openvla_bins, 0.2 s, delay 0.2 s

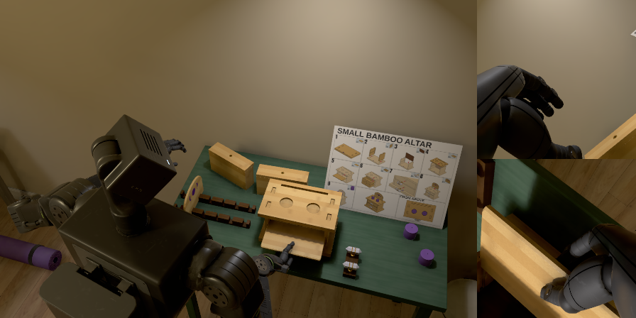R 176 284 1491, 54 -67 52, 27 72 64, 4, tips 12 32 104, 17 49 105, 3 47 105, -10 43 102, -23 44 92. L -201 -7 1554, 58 16 80, -50 84 19, 43, tips 12 -11 104, 18 -67 105, 3 -67 105, -10 -67 102, -24 -69 92. Base. Camera 1342, -6 -71 -70

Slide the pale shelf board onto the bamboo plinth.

133 117 138 128 128 128 1 128 128 128 128 128 128 128 128 128 128 128 128 128 128 128 128 128 128 128 128 128 137 128 128 128 128 128 128 128 128 128 128 128 128 128 128 128 128 128 128
